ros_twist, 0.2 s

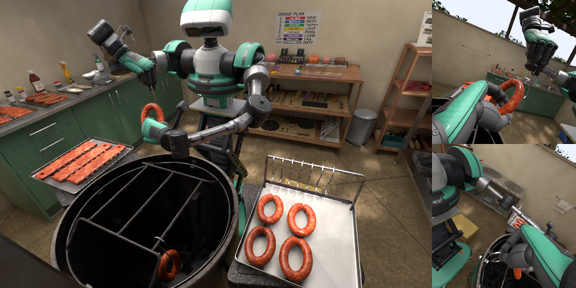R 399 -23 1309, -20 -2 -98, -20 98 2, 0, tips 12 41 124, 17 48 125, 6 45 63, -10 43 56, -22 41 51. L 474 53 1204, -76 -49 -43, -39 87 -29, 20, tips 15 -29 125, 23 -65 125, 7 -63 125, -11 -43 56, -22 -42 51. Base. Camera 947 582 1566, -70 -44 -56, -50 86 -6

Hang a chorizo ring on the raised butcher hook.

right_twist: {linear: {x: 0.000, y: 0.000, z: 0.000}, angular: {x: 0.00, y: 0.00, z: 0.00}}
right_gripper: {position: 0.000}
right_thumb: {thumb_x: 0.000, thumb_y: 0.000, thumb_z: 0.000}
right_index: {index_x: 0.000, index_y: 0.000, index_z: 0.000}
right_middle: {middle_x: 0.000, middle_y: 0.000, middle_z: 0.000}
right_ring: {ring_x: 0.000, ring_y: 0.000, ring_z: 0.000}
right_little: {little_x: 0.000, little_y: 0.000, little_z: 0.000}
left_twist: {linear: {x: -0.052, y: -0.021, z: 0.009}, angular: {x: 0.05, y: 0.00, z: -0.09}}
left_gripper: {position: 0.005}
left_thumb: {thumb_x: 0.000, thumb_y: 0.000, thumb_z: 0.000}
left_index: {index_x: 0.000, index_y: 0.000, index_z: 0.000}
left_middle: {middle_x: 0.000, middle_y: 0.000, middle_z: 0.000}
left_ring: {ring_x: 0.000, ring_y: 0.000, ring_z: 0.000}
left_little: {little_x: 0.000, little_y: 0.000, little_z: 0.000}
cmd_vel: {linear: {x: 0.000, y: 0.000}, angular: {z: 0.00}}
